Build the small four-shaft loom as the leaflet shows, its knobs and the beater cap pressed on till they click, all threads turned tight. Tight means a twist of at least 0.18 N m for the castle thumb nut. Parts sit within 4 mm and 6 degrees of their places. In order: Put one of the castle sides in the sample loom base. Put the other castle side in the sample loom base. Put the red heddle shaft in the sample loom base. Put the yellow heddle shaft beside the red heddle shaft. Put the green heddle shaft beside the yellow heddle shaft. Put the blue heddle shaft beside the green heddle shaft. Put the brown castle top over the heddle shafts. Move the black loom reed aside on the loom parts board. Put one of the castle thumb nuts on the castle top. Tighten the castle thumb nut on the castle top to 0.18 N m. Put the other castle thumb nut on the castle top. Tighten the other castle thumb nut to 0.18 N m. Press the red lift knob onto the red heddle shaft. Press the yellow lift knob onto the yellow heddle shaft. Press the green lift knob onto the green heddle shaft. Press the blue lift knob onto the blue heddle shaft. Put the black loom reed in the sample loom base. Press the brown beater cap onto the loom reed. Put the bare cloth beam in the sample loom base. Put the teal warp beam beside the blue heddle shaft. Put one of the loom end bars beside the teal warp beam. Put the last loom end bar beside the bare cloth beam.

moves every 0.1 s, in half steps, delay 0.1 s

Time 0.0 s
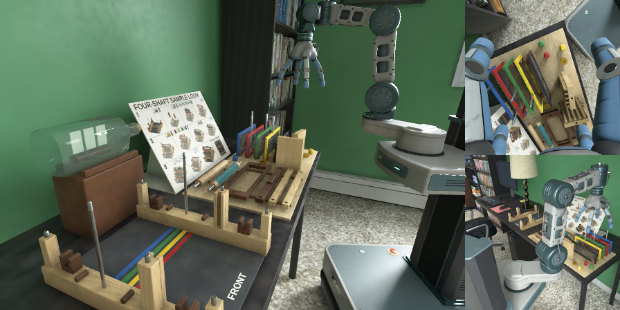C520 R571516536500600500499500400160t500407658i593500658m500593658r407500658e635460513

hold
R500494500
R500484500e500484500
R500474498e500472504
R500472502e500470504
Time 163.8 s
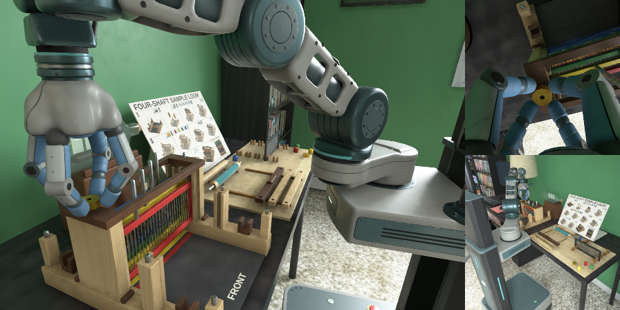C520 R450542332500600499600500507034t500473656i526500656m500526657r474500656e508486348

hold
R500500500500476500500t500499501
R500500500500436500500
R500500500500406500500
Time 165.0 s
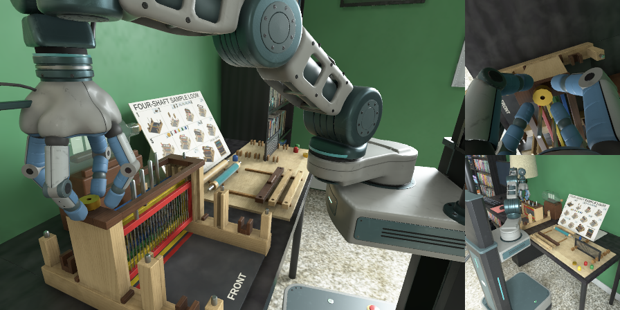C520 R450542331501600499483501599041t500470658i529500657m500530657r470500657e508486349

R500500500498392502500
R500500500500392502500
R500500500500394500500e501498506
R500500502500394500500
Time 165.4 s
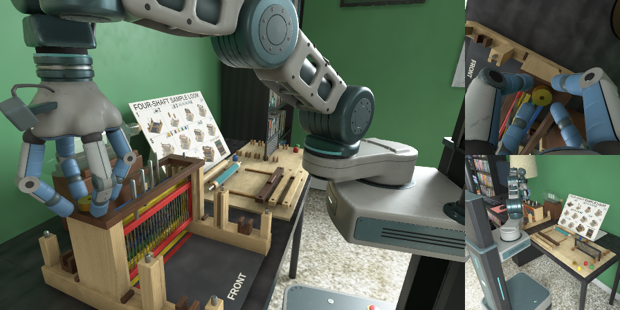C520 R450542331500600499418501558041t500470658i529500657m500530657r470500657e507486351

R502500500498394500500
R500498502498394500500
R500498502500394502500
R502500500500394502500
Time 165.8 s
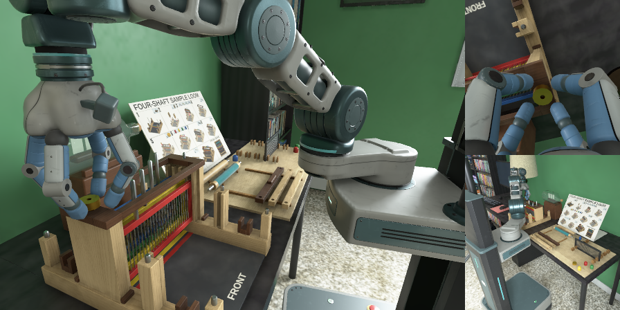C520 R450542332501600499401501483041t500470658i529500657m500530657r470500657e507486354

R500500500498394500500
R498500502498396500500
R500500500498396502500
R502500498498394502500
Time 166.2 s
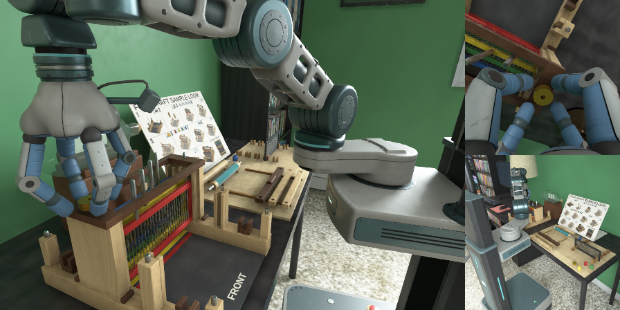C520 R450542332501600499442500419041t500470658i529500657m500530657r470500657e507486360

R500498500500394500500e503498522
R500498502500396500500
R500498498498396502500
R500500502498394502500
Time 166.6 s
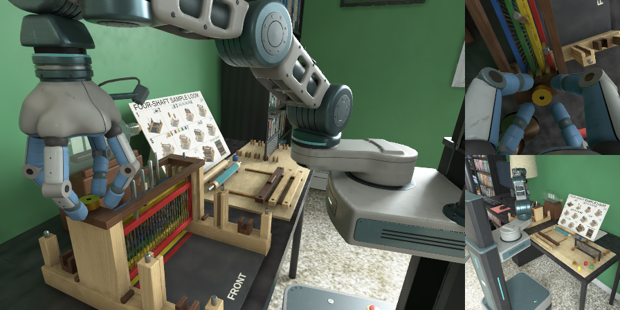C520 R450542331501600500516499401041t500470658i529500657m500530657r470500657e508486365

R498500502498394500500
R500500500498396500500
R500498500498396500500
R500498500498408500500t500512500i489500500m500489500r512500500e494514515
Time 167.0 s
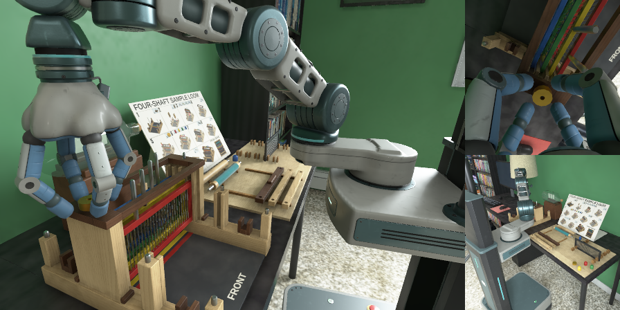C520 R450543331501600499581499441041t500470658i529500657m500530657r470500657e508487371

R500498500498434500500
R500500500498462500500t500512500i489500500m500488500r512500500
R500498500498484500500t500500499i501500500m500495500r506500500
Rt500508496i490500495m500490495r512500494
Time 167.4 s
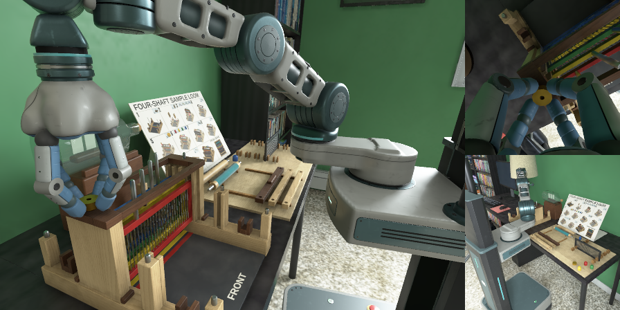C520 R450542332501600499598499480023t500479659i521500658m500521658r478500659e507490374

Rt500522487i470500482m500470481r532500480
Rt500533478i455500465m500456464r545500463
R500498500500508500500t500535475i453500459m500453459r547500458
R500498500500544500500t500530480i458500467m500459467r542500466
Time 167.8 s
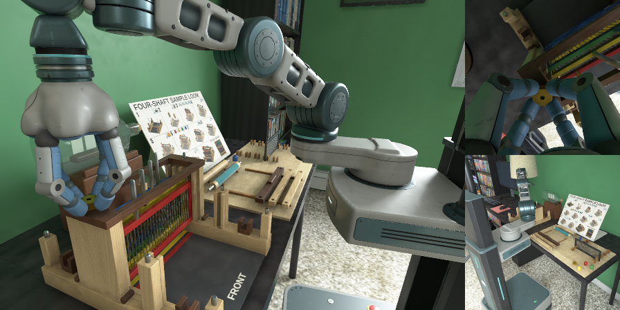C520 R450543331501600499598499480019t500481657i519500657m500519657r481500657e507491374

R500498500502584500500t500525486i465500476m500465475r536500474
R500498500502602500500t500526484i463500473m500463472r538500472
R500498500502606500500t500529481i459500468m500459467r542500466
R500498502500606500500t500532478i455500463m500455462r545500461e504490467
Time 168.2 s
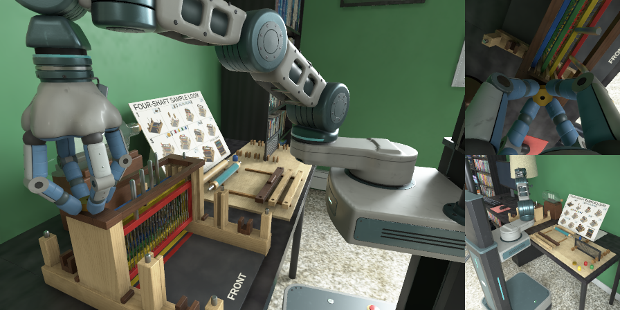C520 R450543331501600499570498429019t500481657i520500657m500519657r481500657e508489371

R500498502500606498500t500533477i454500461m500454460r547500459
R500498500502606498500i454500460
R500498500502606498500
R502498500502606500500
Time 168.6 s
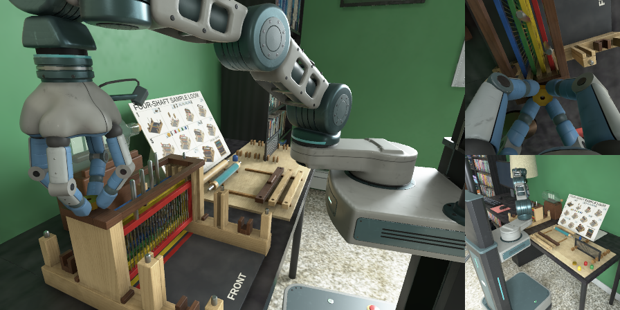C520 R450543331501600498499498400019t500481656i519500657m500519657r481500657e508488365

R500498500502606498500
R500498500502606498500
R500498500502606498500
R500498500502606498500
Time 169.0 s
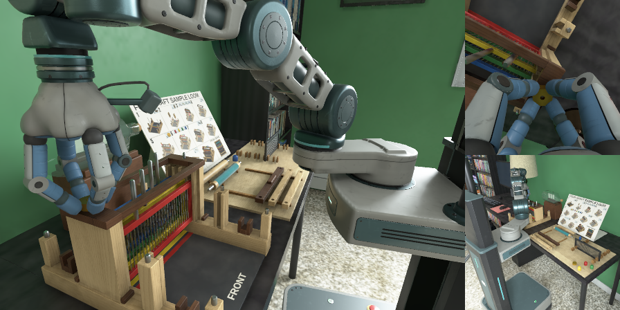C520 R450543331500600499429499430019t500481656i519500657m500519657r481500657e507487359

R500498500502606498500
R500498500500604498500
R500498500500604500500
R500498500502606498500
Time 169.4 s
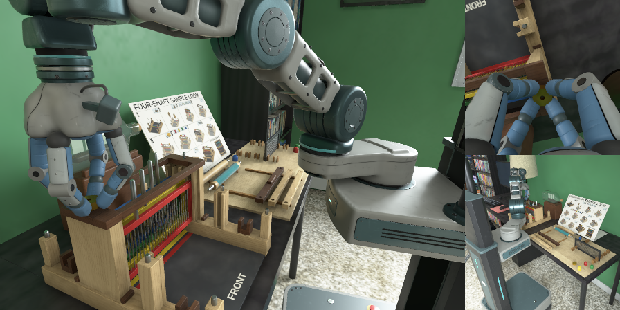C520 R450543331501600499400501500019t500481656i519500657m500519657r481500657e507487354

R500498500502606498500
R500498500500606500500
R500496500500606500500
R500496500500606498500
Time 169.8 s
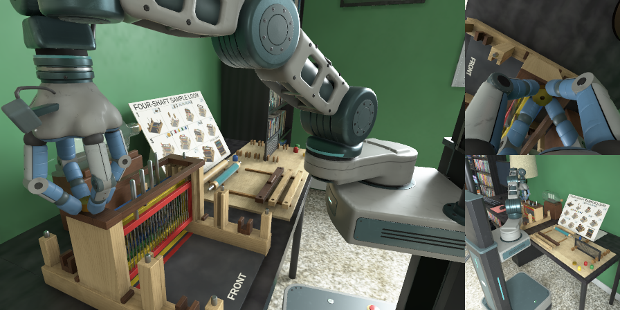C520 R450543331501600499429501571019t500481656i519500656m500519657r481500657e508487350

R500498500500606498500
R500498500500606500500
R500496500500606500500
R500496500500606500500
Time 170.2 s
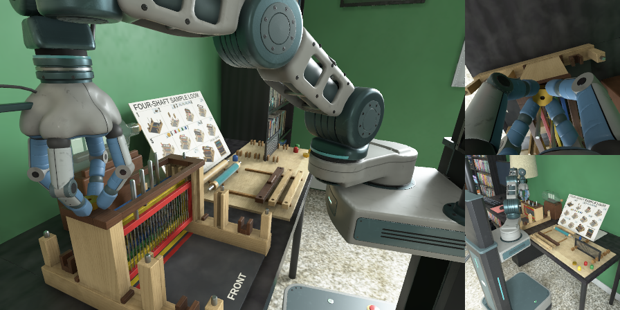C520 R450543331501600499499501600019t500481656i519500656m500519657r481500657e508486349

R500498500500606500500
R500498500500606500500t500532478m501454459r547500458
R500496500500606500500
R500496500500608500500
